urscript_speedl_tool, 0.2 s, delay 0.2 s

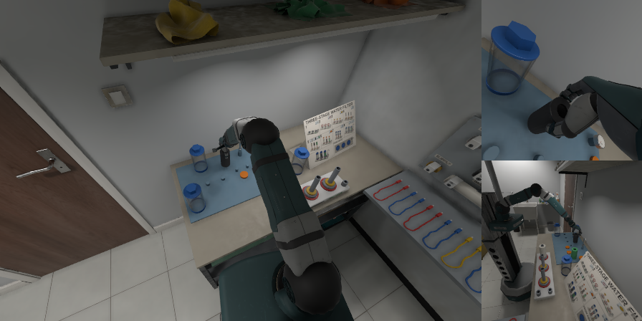R -89 766 725, 0 100 0, -32 0 95, 46, tips 15 15 124, 24 75 125, 7 77 126. Base. Head -10 49. Camera 893, 0 75 66, 100 0 0

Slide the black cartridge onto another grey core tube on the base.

speedl(in_tool([-0.186, -0.131, -0.074, -0.02, 0.00, 0.30]), a=5)
rq_move(171)
set_thumb([0.000, 0.000, 0.000])
set_index([0.000, 0.000, 0.000])
set_middle([0.000, 0.000, 0.000])
set_base([0.000, 0.000, 0.00])
set_head([0.00, 0.00])
